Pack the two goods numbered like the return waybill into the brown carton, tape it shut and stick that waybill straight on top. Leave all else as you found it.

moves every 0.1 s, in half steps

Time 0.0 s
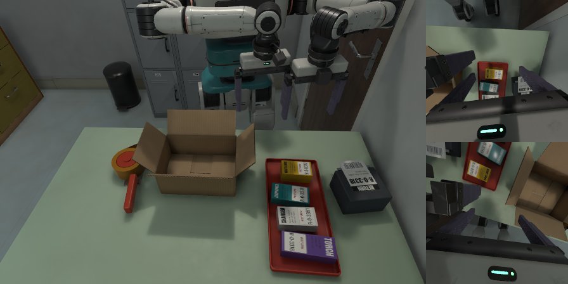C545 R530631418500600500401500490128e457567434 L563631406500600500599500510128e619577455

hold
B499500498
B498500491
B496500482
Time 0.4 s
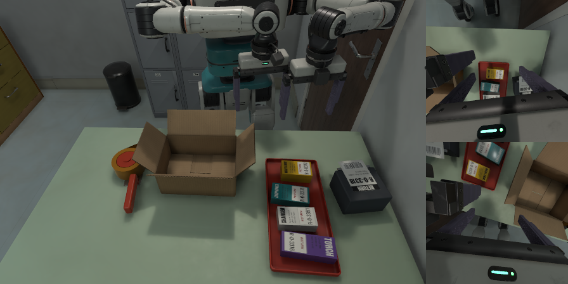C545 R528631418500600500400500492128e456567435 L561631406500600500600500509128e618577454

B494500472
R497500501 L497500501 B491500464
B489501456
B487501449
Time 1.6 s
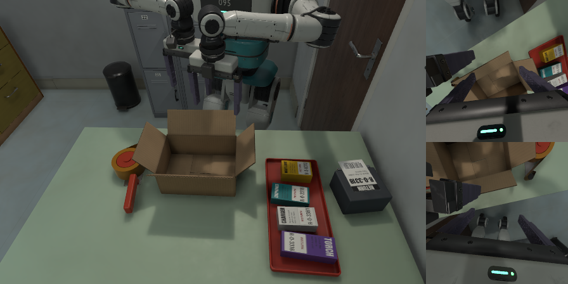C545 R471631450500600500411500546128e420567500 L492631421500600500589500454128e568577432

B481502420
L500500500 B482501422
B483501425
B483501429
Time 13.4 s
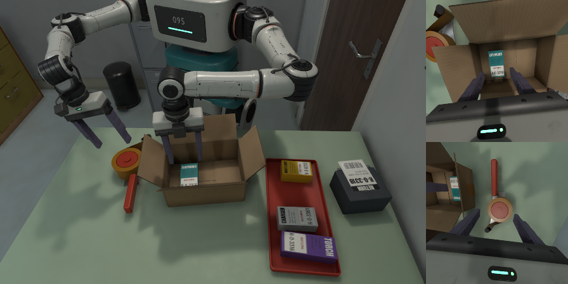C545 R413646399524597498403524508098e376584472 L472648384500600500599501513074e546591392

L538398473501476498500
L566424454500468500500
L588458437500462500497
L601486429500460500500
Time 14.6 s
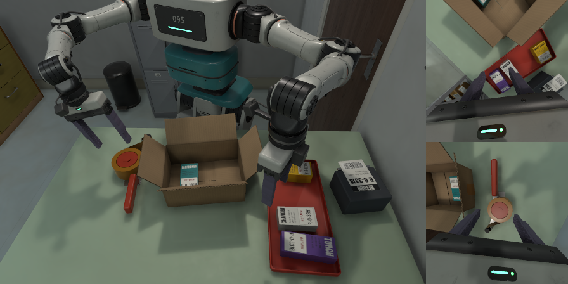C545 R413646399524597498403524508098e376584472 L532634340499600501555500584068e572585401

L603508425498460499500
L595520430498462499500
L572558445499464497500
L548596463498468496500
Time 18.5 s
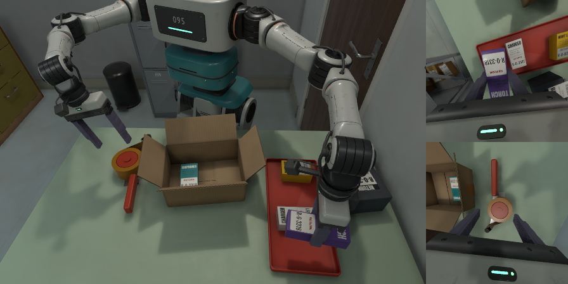C545 R413646399524597498403524508098e376584472 L552649325500600500526500597055e567589399

L481382521500524500500
L462400541500534500500
L438438564500542500500
L421472582500548500500e539496525
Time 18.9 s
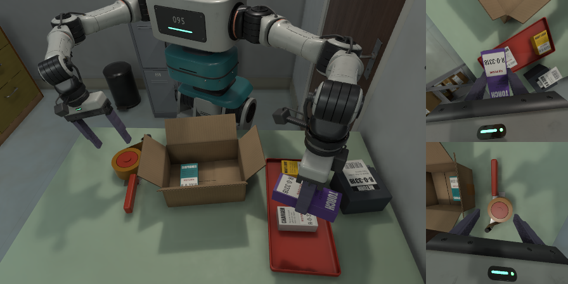C545 R413646399524597498403524508098e376584472 L542631336500600499551501586055e572583402

L412494592503550499500e531500522
L408500594503548499500
L408502594502548501500
L411502594503550502500
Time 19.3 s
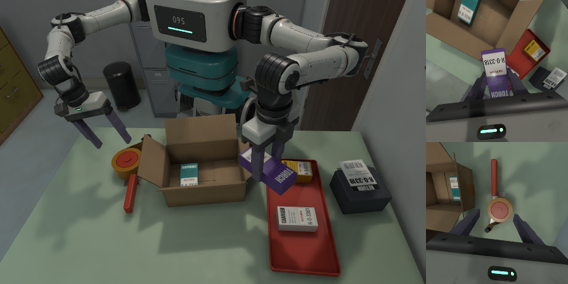C545 R413646399524597498403524508098e376584472 L523630356501600498579500562055e577584405

L409502595503550502500
L408502594504548501500
L408502594504548501500
L410506591502548501500e464492478
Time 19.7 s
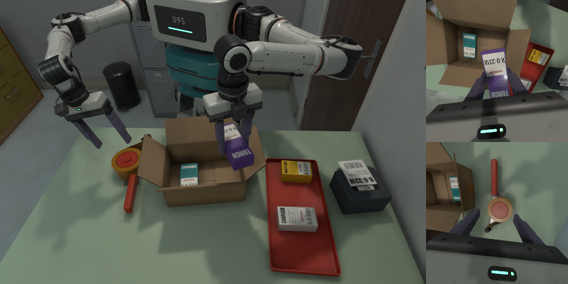C545 R413646399524597498403524508098e376584472 L504630377501600499596500529055e573584402

L427536574502546501500
L449564552503540502500
L473550528503524502500
L490518510
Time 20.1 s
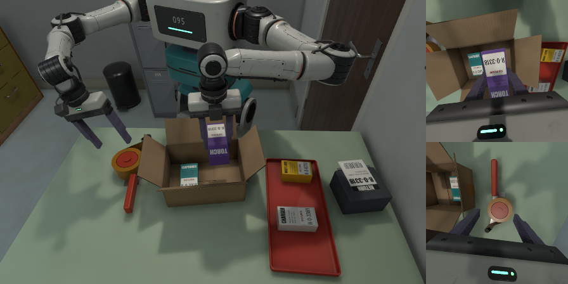C545 R413646399524597498403524508098e376584472 L496640386500600499600500506055e568586399

hold
hold
hold
hold
L498500499
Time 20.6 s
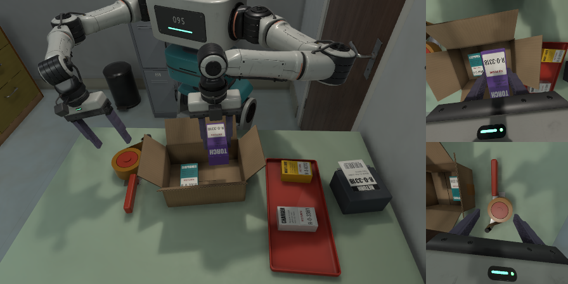C545 R413646399524597498403524508098e376584472 L495640386500600500600500506055e568586399

L498502499
hold
hold
hold
L500546500
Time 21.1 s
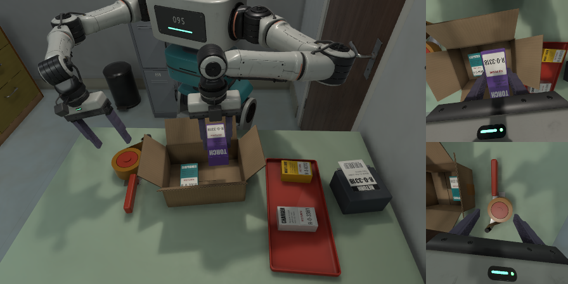C545 R413646399524597498403524508098e376584472 L495640386500600500600500506055e568586399

L500594500
L503612499
L500608500
L500604500
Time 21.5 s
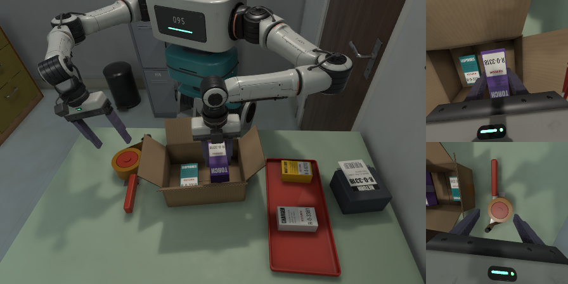C545 R413646399524597498403524508098e376584472 L495662386500600500600500506055e569593400

L500594500
L500570500e496514499
L500544500500500500517e494508498
L500518500
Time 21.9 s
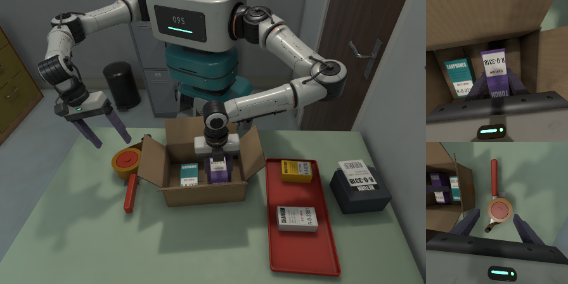C545 R413646399524597498403524508098e376584472 L495679386500600500600500506055e568598400

hold
L500500500
hold
L500500500
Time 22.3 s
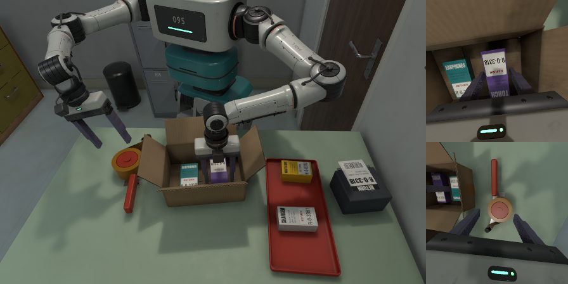C545 R413646399524597498403524508098e376584472 L495679386500600500600500506072e568598400

hold
hold
R503502492497500501500 L500464500
R505506486493500503500 L500424500
R506506485493500503500 L500398500
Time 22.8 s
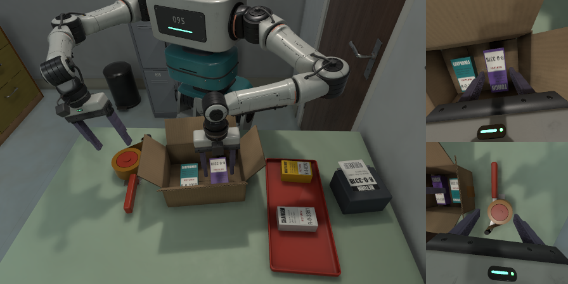C545 R414647397523597495403523508098e376584472 L495669386500600500600500506072e569596400

R506506485492500502500 L500388500
R505508482492500502500 L500382500
R504508483493500503500 L506382502501500498540
R507506483493500503500 L534394504501500498540
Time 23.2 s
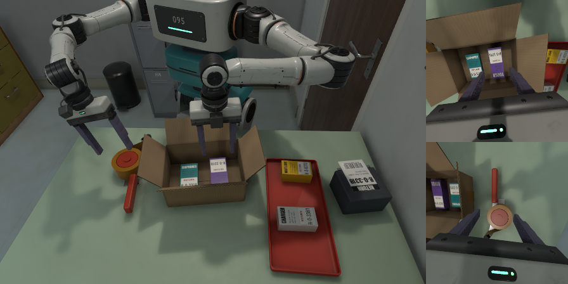C545 R415648393521597490403522506098e377585471 L497643386500600500600500506076e569588400

R507506483492500502500 L567414505500500500540
R507506483492500502500 L598450507500500500540
R504506483493500503500 L616484508501500498520
R507506483493500503500 L624500508
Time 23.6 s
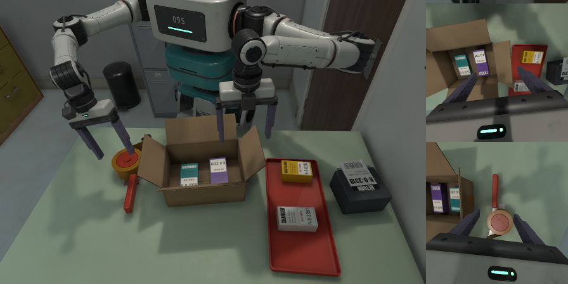C545 R416650390520597485402521505098e377586471 L519634387500600500600500506127e584586411

R505506482492500502500 L625502509
R504506483492498502500 L625500509
R506506485493498503500 L621504508e559504594
R507506483493500503500 L602524507e544508584
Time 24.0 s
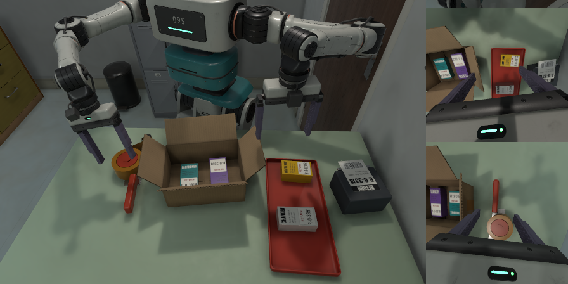C545 R418651386518596480402519503098e378587470 L545635389499600500600501506128e601586433

R507506483492500502500 L575548504e531506568
R504508483492500502500 L536570501e519502540
R503508485493500503500 L503578499
R504504491 L493552500
